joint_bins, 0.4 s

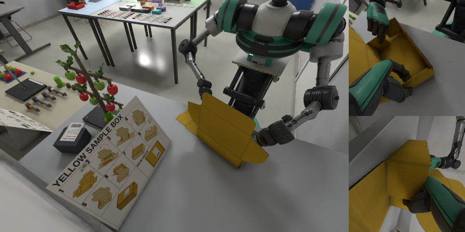R joints 33 46 -58 110 10 -22 -27, 529 -57 831, 86 0 -51, 4 100 8, 0, tips 14 45 123, 16 56 126, 7 45 63, -10 43 56, -22 42 51. L joints 50 23 -31 72 61 -99 -76, 533 181 826, 1 24 -97, 18 96 24, 16, tips 14 -33 123, 24 -63 124, 7 -65 125, -10 -42 59, -22 -40 54. Torso joints 252. Base. Camera 1005 168 1497, -49 -44 -75, -61 79 -6

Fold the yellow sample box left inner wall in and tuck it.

128 128 128 128 128 128 128 0 128 128 128 128 128 128 128 128 128 128 128 128 128 128 128 124 129 141 123 143 129 119 1 129 124 126 128 130 127 128 130 127 128 128 128 128 127 127 128 128 128 128
